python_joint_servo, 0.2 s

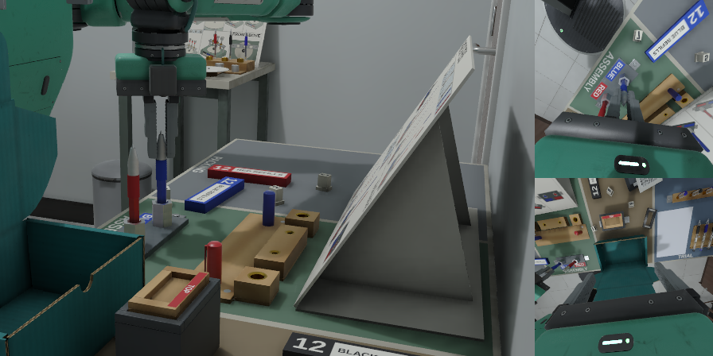R joints 151 70 -124 112 -63 106 -140, 442 -409 1140, 0 0 -100, 0 -100 0, 110. L joints 93 9 -87 113 94 -92 -138, 397 -71 935, 0 1 -100, 89 46 0, 12. Torso joints 551. Camera 737 -879 1156, -22 93 -28, 97 25 4
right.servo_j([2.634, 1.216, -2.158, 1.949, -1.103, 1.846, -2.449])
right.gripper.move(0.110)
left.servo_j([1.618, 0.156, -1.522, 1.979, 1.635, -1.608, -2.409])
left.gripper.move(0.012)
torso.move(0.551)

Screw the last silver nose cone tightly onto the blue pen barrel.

right.servo_j([2.633, 1.218, -2.159, 1.951, -1.105, 1.844, -2.449])
left.servo_j([1.621, 0.156, -1.531, 1.979, 1.635, -1.601, -2.509])
left.gripper.move(0.000)
torso.move(0.553)
